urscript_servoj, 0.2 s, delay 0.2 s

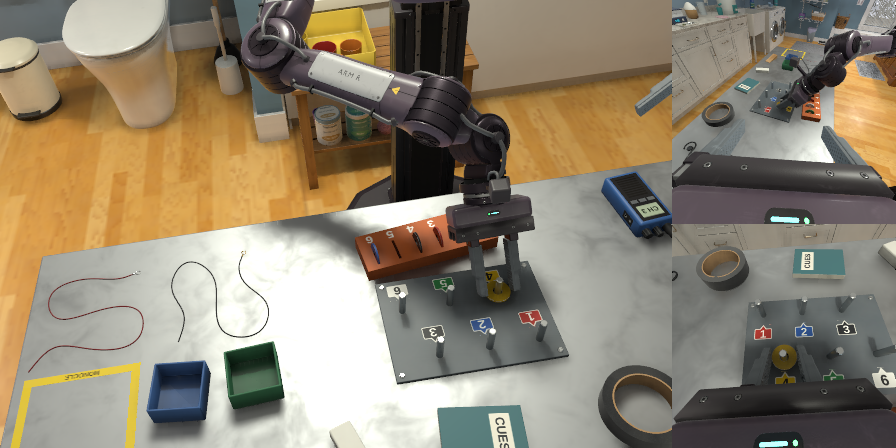R joints 62 20 -69 79 -51 -52 -70, 659 -23 32, 64 7 -77, 10 -99 0, 36. L joints 55 65 -42 92 -61 31 -130, 570 213 211, 29 -83 -47, -94 -33 0, 110. Torso joints 721. Camera 1198 -235 787, -67 -1 -74, 7 100 -7
servoj([1.0795, 0.3544, -1.2113, 1.3815, -0.8955, -0.9071, -1.2197]) # right
rq_move(172) # right
servoj([0.9560, 1.1322, -0.7348, 1.6112, -1.0676, 0.5455, -2.2659]) # left
rq_move(0) # left
set_torso([0.721])

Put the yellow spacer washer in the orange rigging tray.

servoj([1.1145, 0.3348, -1.0957, 1.4104, -1.1001, -0.9350, -1.1170]) # right
rq_move(178) # right
